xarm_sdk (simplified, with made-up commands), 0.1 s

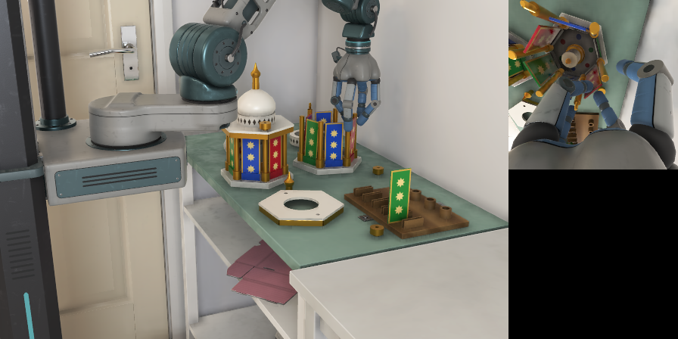R 634 105 886, 0 0 -100, 73 -68 0, 8, tips 0 -14 158, 64 0 158, 0 13 158, -64 0 157. Base. Camera -173 -1286 1304, 34 88 -33, 93 -37 -1
arm.set_servo_cartesian([633.7, 104.6, 886.1, -179.9, 0.2, 47.0])
arm.set_gripper_position(43)
arm.move_thumb(0.0, -13.6, 157.9)
arm.move_index(64.2, 0.0, 157.6)
arm.move_middle(0.0, 13.4, 157.7)
arm.move_ring(-63.8, 0.0, 157.5)
base.move(0.0, 0.0, 0.0)

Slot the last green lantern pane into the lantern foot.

arm.set_servo_cartesian([633.7, 104.6, 889.4, -179.9, 0.2, 47.0])
arm.set_gripper_position(44)
arm.move_index(64.5, 0.0, 157.6)
arm.move_middle(0.0, 13.5, 157.7)
arm.move_ring(-63.3, 0.0, 157.5)
base.move(0.1, 0.0, 0.0)
